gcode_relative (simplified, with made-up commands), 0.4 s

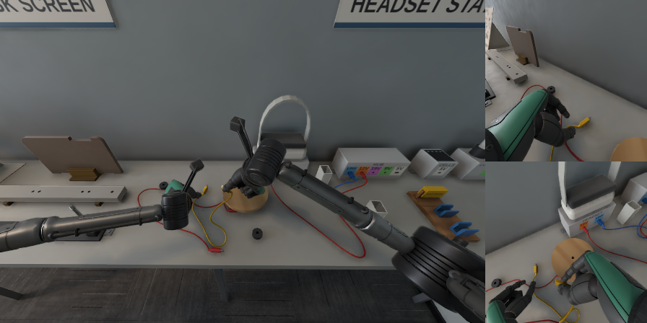R 468 38 130, 8 68 -73, 67 -58 -47, 0, tips 16 37 124, 16 55 125, 6 46 63, -10 43 56, -22 41 51. L 517 161 50, 51 -32 -80, -52 -85 0, 9, tips 15 -29 125, 15 -64 126, 6 -43 74, -10 -40 66, -22 -39 60. Base. Head 0 35. Camera 135 0 521, 75 0 -66, 0 -100 0

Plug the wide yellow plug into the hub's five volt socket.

T1 G91 G1 X-19.9 Y-63.7 Z4.5 A7.7 B9.5 C-9.6 S0.0
T1 M100 (thumb) -0.2 -2.0 1.0
T1 M100 (index) -0.1 1.6 0.3
T2 G91 G1 X0.3 Y-0.4 Z-1.0 A0.0 B0.0 C0.0 S9.1
